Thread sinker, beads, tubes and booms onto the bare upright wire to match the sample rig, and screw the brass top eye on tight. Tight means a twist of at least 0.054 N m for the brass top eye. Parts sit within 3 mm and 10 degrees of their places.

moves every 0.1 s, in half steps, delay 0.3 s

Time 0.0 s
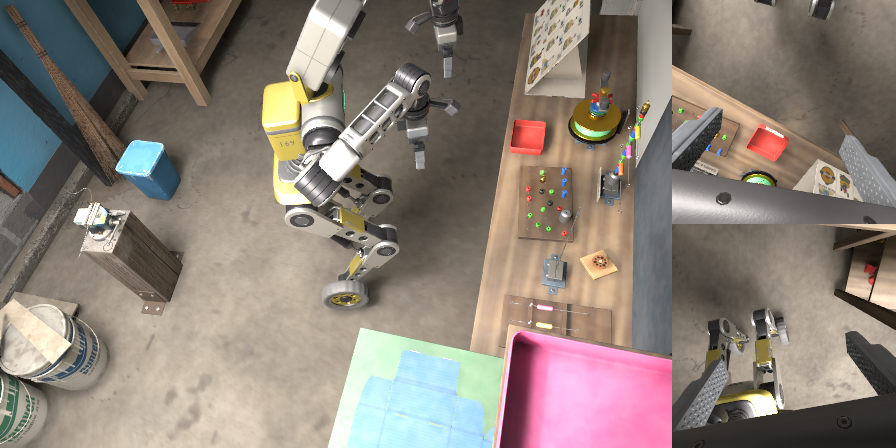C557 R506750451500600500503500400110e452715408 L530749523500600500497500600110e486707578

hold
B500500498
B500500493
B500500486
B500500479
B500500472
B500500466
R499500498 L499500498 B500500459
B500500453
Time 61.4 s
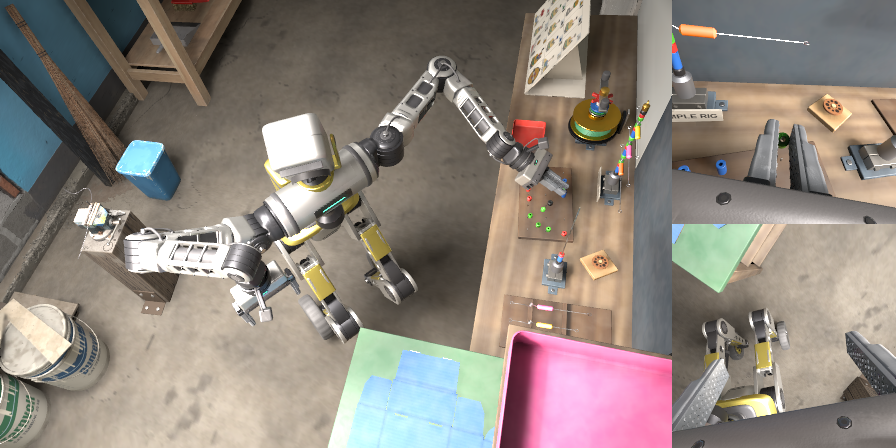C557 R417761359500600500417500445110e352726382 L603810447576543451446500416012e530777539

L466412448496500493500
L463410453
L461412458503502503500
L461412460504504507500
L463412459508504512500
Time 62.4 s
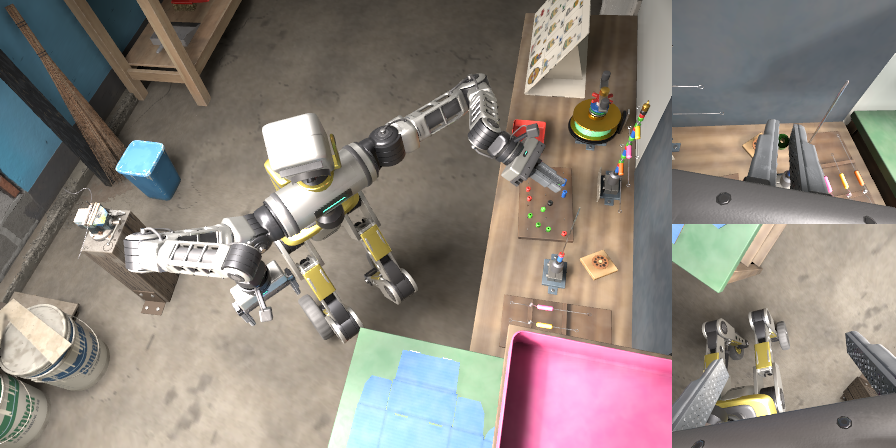C557 R417761359499600500417500445110e352726382 L586763421573548451444500417011e554773510

L534486436516502522500
L534500455509500514500
L526506477504500507500
L515504489
hold
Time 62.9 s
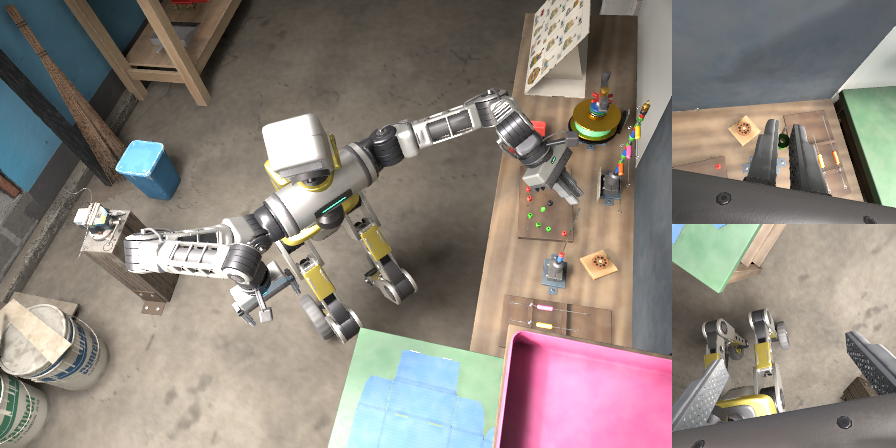C557 R417761359500600500417500445110e352726382 L591755404558570458442500419011e558762484

hold
hold
L502506499
L502512499
L502514499
L500514500
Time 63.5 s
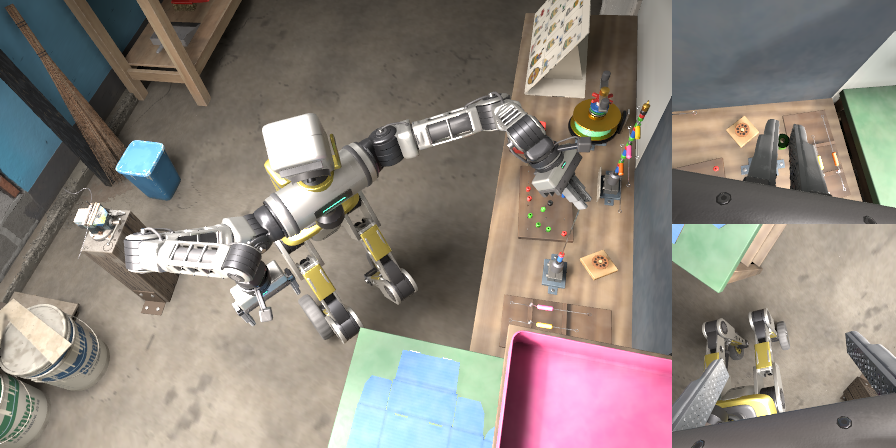C557 R417761359500600500417500445110e352726382 L593756403558571459442500419011e559761482

L500510500
hold
hold
L500516500
L500534500
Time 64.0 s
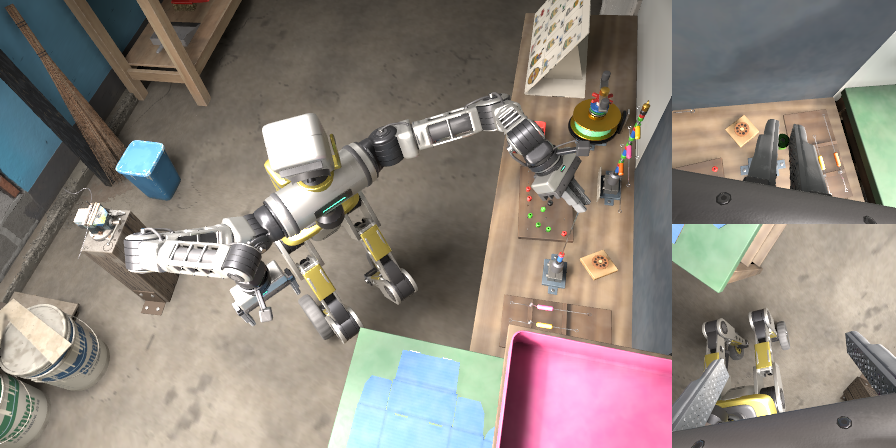C557 R417761359500600500417500445110e352726382 L593759402558570459442500419011e559763483

L500556500
L500570500
L500582500
L500586500
L500586500
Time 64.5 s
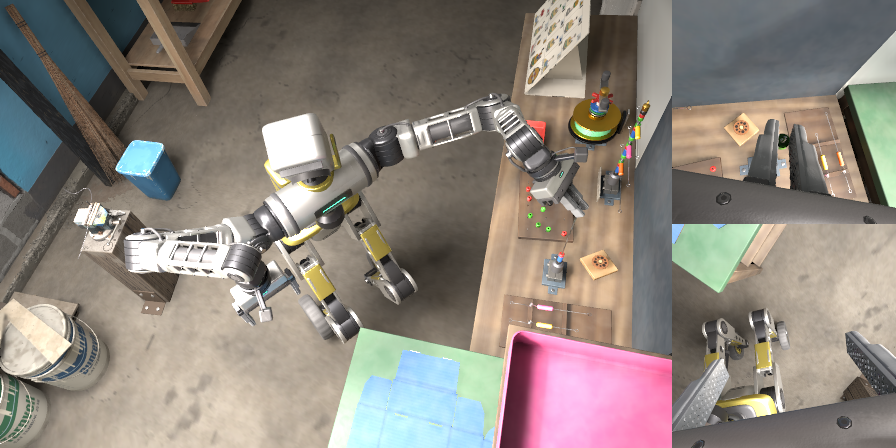C557 R417761359500600500417500445110e352726382 L593768402558570459442500419011e559767487

L500586500
L500586500
L500586500
L500584500
L500580500
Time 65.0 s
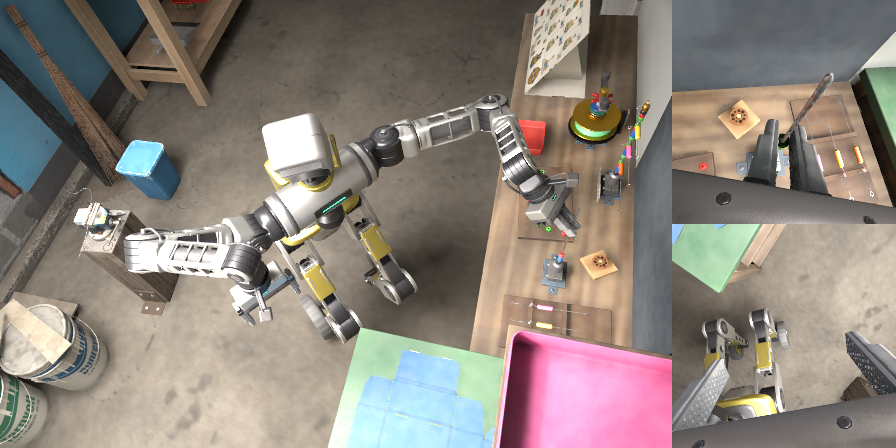C557 R417761359500600500417500445110e352726382 L593791402558570459442500419012e559775494

L500566500e501506508
L500550500
L500528500
L501516502
hold
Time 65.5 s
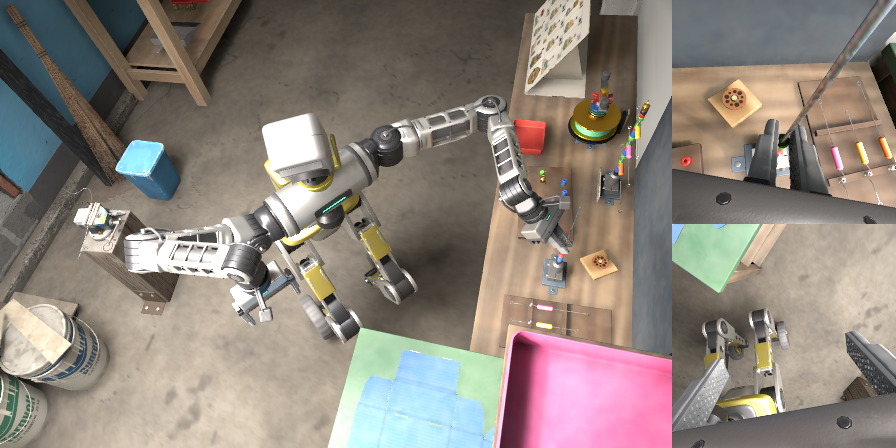C557 R417761359500600500417500445110e352726382 L593811402558570459442500419012e558778497

hold
hold
L500502500500500500513
hold
hold
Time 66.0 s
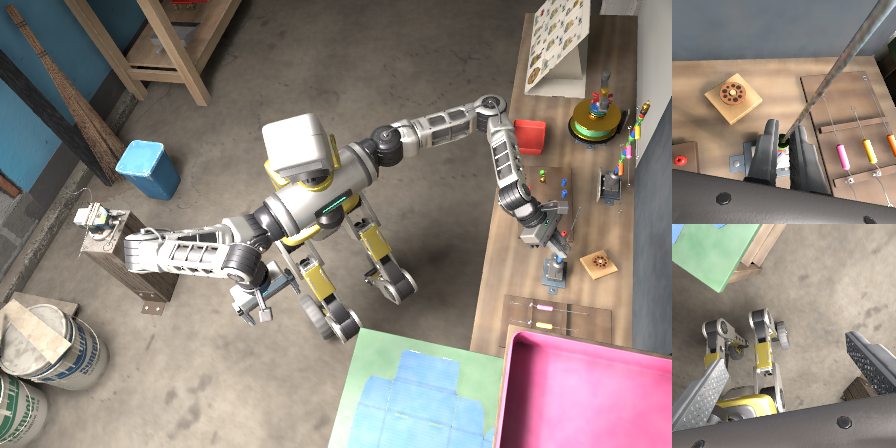C557 R417761359500600500417500445110e352726382 L593813402558570459442500419011e558779497

hold
L489494506
L473488520
L456480525500498500500
L443478525500494500500
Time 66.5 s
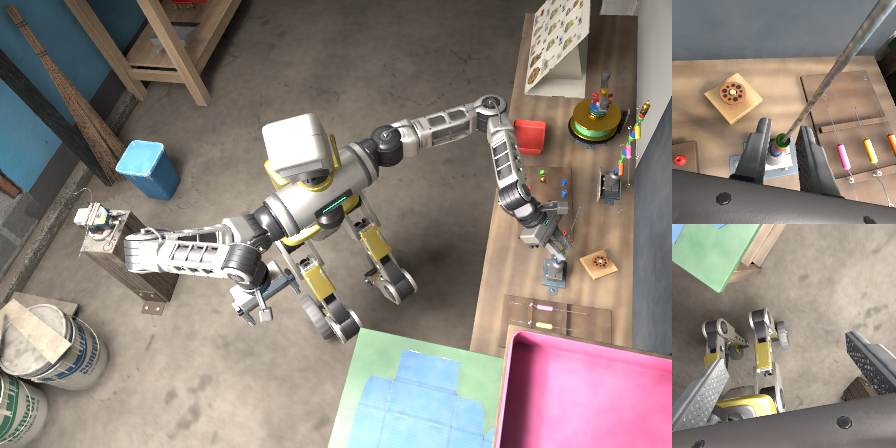C557 R417761359499600500417500445110e352726382 L592814403558570459442500419024e558779498

L444488495501490502500
L454508450501486502500
L468526416503484501503
L479536404502486499500
L485538404500488500500
